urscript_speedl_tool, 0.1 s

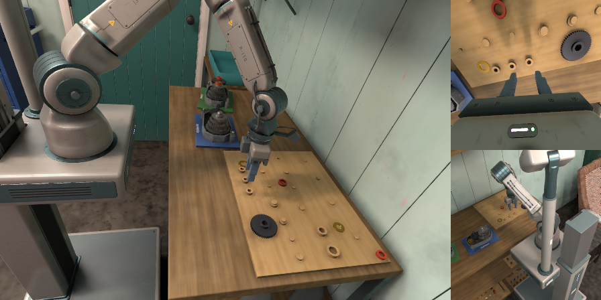R 144 472 547, 0 100 0, 2 0 -100, 39. Base. Camera 1341, 9 59 80, 99 -15 0

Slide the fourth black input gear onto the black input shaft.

speedl(in_tool([0.081, 0.210, 0.049, 0.01, -0.01, 0.44]), a=5)
rq_move(164)
set_base([0.000, 0.000, 0.00])
